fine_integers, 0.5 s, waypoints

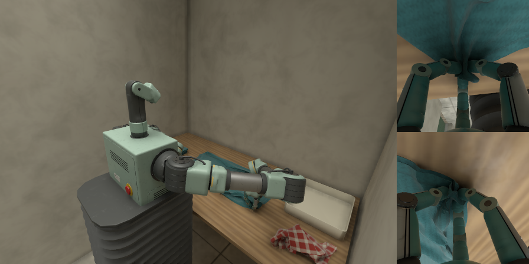R 466 -290 816, 0 0 -100, -97 24 0, 18, tips 0 -31 144, 9 -6 148, -7 -6 147. L 318 148 813, 0 0 -100, 35 -94 0, 7, tips 0 14 141, 9 -5 138, -10 -5 139. Base. Camera -298 -625 1531, 67 65 -36, 70 -72 2
46552,-29039,81627,-19333,24699,-3,1797,0,-3094,14410,904,-602,14751,-713,-573,14710,31772,14817,81266,-30906,-5594,-44,744,0,1391,14122,912,-473,13842,-952,-546,13860,0,0,0

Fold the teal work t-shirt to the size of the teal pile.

46567,-29119,81110,-19363,24736,39,5570,0,-3404,14564,3409,1738,14528,-3305,2019,14546,31841,14794,81263,-30895,-5593,-38,2139,0,3684,14515,-1268,687,13163,1293,729,13168,6,2,1
